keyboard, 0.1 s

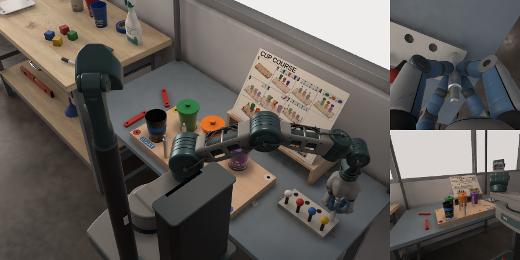R 485 1160 871, 0 100 0, 33 0 -94, 12, tips 0 -16 156, 15 0 156, 0 16 156, -16 0 157. Base. Camera 1226, 0 68 74, 100 0 0

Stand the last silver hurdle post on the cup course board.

> a2 r17 w1 x12
